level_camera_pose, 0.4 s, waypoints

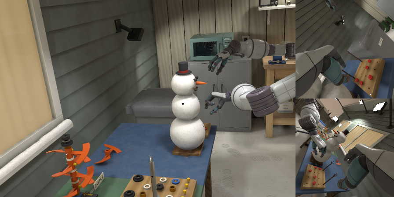R 423 558 2143, -53 83 -17, -55 -49 -67, 78, tips 21 9 153, 30 107 154, 6 107 154. L 326 741 1881, -56 81 15, 46 46 -76, 17, tips 22 -32 154, 23 -85 155, 9 -54 93. Base. Camera 914, -3 32 95, 99 10 0
R606640786447583483445451433078t500500500i500500500m500500500 L582685720444581515546546424017t500500500i500500500m500500500 B500500500

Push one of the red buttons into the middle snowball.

Rm500499500 L576708732477597494539503408017m500500499
